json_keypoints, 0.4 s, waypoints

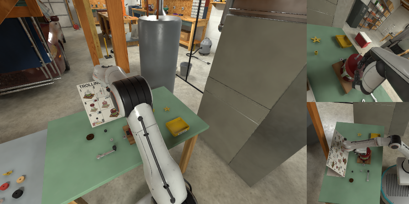R 580 -101 136, -1 -1 -100, -91 -42 1, 8, tips 24 46 155, 25 89 156, 9 62 101, -14 56 89, -31 57 81. Base. Camera 13 109 722, 64 -43 -63, -56 -83 0
{"arm": {"points": [580.8, -99.2, 256.2, 592.4, -94.9, 136.0, 567.1, -106.7, 136.4], "thumb": [23.5, 45.8, 154.9], "index": [24.9, 88.5, 155.8], "middle": [8.7, 61.6, 101.1], "ring": [-14.0, 56.0, 88.6], "little": [-31.3, 56.6, 80.6]}, "base": [0.0, 0.0, 0.000]}

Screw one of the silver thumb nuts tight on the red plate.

{"arm": {"points": [580.3, -99.2, 277.6, 590.2, -88.9, 157.5, 569.1, -110.9, 157.8], "thumb": [24.3, 44.8, 154.9], "index": [24.4, 88.9, 156.9], "middle": [9.0, 62.2, 105.9], "ring": [-13.9, 56.7, 92.8], "little": [-30.3, 55.6, 84.6]}}
